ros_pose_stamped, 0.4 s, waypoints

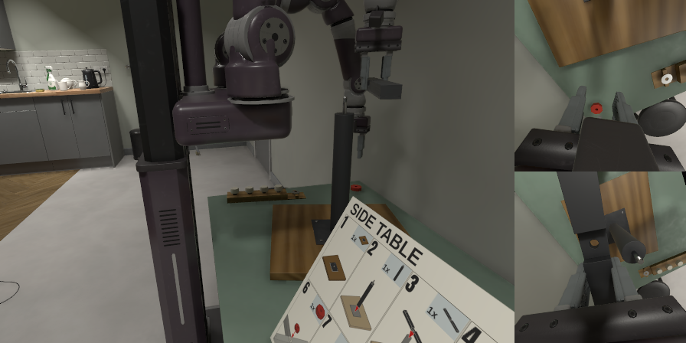R 355 -97 426, -1 -2 -100, -92 40 0, 34. L 429 132 191, -1 -1 -100, -75 67 -1, 42. Base. Camera -65 -804 478, 17 93 -32, 98 -19 -4
right_pose: {position: {x: 0.3548, y: -0.0968, z: 0.4257}, orientation: {x: 0.547, y: -0.837, z: 0.005, w: 0.006}}
right_gripper: {position: 0.0337}
left_pose: {position: {x: 0.4294, y: 0.1321, z: 0.1914}, orientation: {x: 0.409, y: -0.912, z: 0.006, w: 0.006}}
left_gripper: {position: 0.0417}
base: {forward: 0.0000, left: 0.0000, turn_left: 0.000}

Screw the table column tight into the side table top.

right_pose: {position: {x: 0.3315, y: -0.0277, z: 0.4320}, orientation: {x: 0.605, y: -0.796, z: 0.001, w: 0.010}}
right_gripper: {position: 0.0240}
left_pose: {position: {x: 0.4548, y: 0.1884, z: 0.1250}, orientation: {x: 0.535, y: -0.845, z: 0.006, w: -0.002}}
base: {forward: -0.0001, left: 0.0000, turn_left: 0.000}
